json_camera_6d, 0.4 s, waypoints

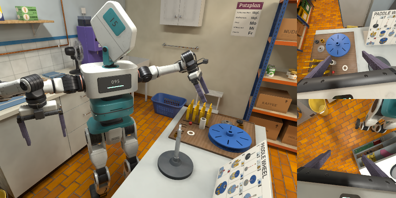R -451 172 778, -3 90 44, 88 -18 43, 128. L 344 -19 1054, 46 86 19, -38 39 -84, 128. Base. Camera 768, 3 -90 -44
{"right": {"position": [-0.451, 0.172, 0.778], "rotation": [-0.466, -0.402, 0.788, 0.884, -0.181, 0.430], "gripper": 0.128}, "left": {"position": [0.344, -0.019, 1.054], "rotation": [0.799, -0.315, -0.512, -0.381, 0.392, -0.837], "gripper": 0.128}, "base": [0.000, 0.000, 0.000]}

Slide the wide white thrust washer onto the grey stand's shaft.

{"right": {"position": [-0.452, 0.171, 0.778], "rotation": [-0.466, -0.399, 0.790, 0.884, -0.180, 0.430], "gripper": 0.128}, "left": {"position": [0.345, -0.019, 1.054], "rotation": [0.799, -0.315, -0.512, -0.380, 0.394, -0.837], "gripper": 0.128}, "base": [0.044, 0.003, 0.118]}
